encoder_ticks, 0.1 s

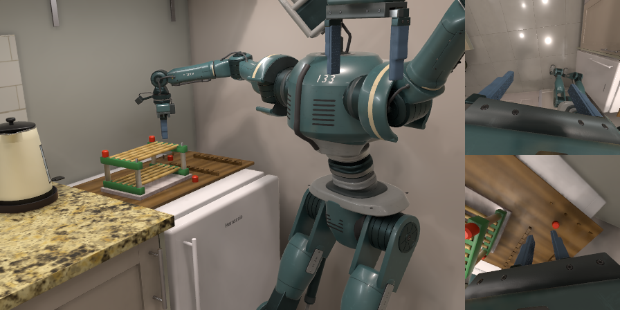R joints 73 112 -83 75 -81 83 -14, 187 -718 125, 0 0 -100, -39 -92 -1, 33. L joints -8 139 20 77 137 -105 6, 389 412 454, 0 0 -100, 0 -100 0, 110. Torso joints 413. Base. Camera 960 920 535, -53 -81 -27, -83 56 -4
2877,3317,1100,2899,1124,2989,1886,33,1954,3627,2277,2921,3604,854,2116,110,413,0,0,2048

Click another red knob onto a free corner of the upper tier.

2876,3306,1002,2834,1166,2905,1815,33,1953,3626,2277,2921,3604,854,2116,110,413,0,0,2048
